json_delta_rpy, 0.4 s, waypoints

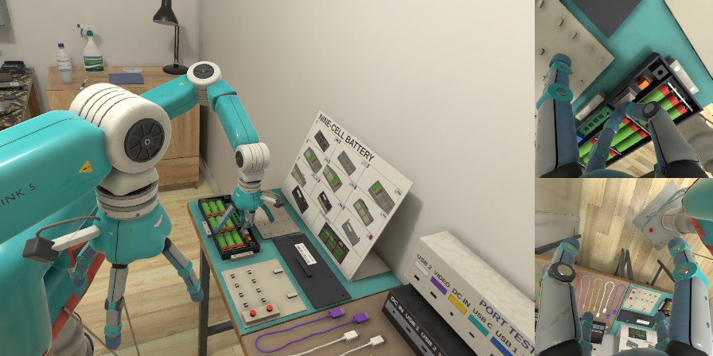R 345 -238 329, 0 0 -100, 0 100 0, 126, tips 0 -73 123, 72 0 123, 0 72 123, -72 0 123. L 444 250 44, -1 0 -100, 47 -88 0, 0, tips 0 5 122, 81 0 120, 0 -6 122, -81 0 120. Base. Camera 484 -544 699, 1 85 -53, 99 6 11

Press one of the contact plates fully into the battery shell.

{"right": {"position": {"x": -0.3, "y": 0.2, "z": 0.1}, "rotation": {"roll": 0.0, "pitch": -0.1, "yaw": 0.0}}, "left": {"position": {"x": -40.0, "y": 35.0, "z": 11.8}, "rotation": {"roll": 0.4, "pitch": -0.3, "yaw": 24.1}, "grip": 0.01, "thumb": {"thumb_x": 0.0, "thumb_y": 3.2, "thumb_z": 0.8}, "index": {"index_x": 15.1, "index_y": 0.0, "index_z": -10.8}, "middle": {"middle_x": 0.0, "middle_y": -3.0, "middle_z": 1.8}, "ring": {"ring_x": -14.6, "ring_y": 0.0, "ring_z": -11.8}}}
